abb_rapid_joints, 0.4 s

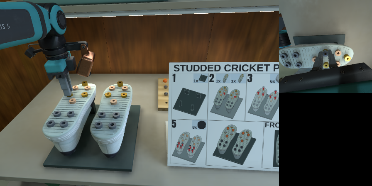R joints 17 -16 115 0 81 80, 470 -124 162, 0 0 -100, 99 -12 0, 17. Base. Camera -83 -265 478, 82 -15 -55, -21 -98 -5
MoveAbsJ [16.9,-16.3,114.9,0.2,81.2,79.8], vmax, fine, tool0;
g_MoveTo 17.4;
Set_base [0.0,0.0,0.0];

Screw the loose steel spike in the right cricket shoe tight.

MoveAbsJ [17.0,-16.3,114.7,0.1,81.4,82.3], vmax, fine, tool0;
g_MoveTo 11.4;
Set_base [0.2,0.0,0.0];
